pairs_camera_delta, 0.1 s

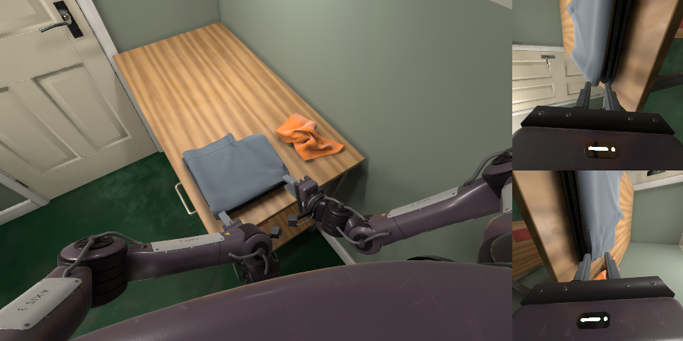R 98 38 778, -48 -40 78, -23 -80 -55, 26. L -90 143 724, -49 -40 78, 23 80 56, 24. Base. Head -14 57. Camera 1575, 0 -54 -84

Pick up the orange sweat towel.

R: position x=+2 y=-4 z=-10 rotation rx=-4.0 ry=+0.4 rz=+1.7 grip=+3 | L: position x=-1 y=-3 z=-6 rotation rx=-2.4 ry=+1.6 rz=-0.8 grip=+5 | head pan=+0.0 tilt=-0.1
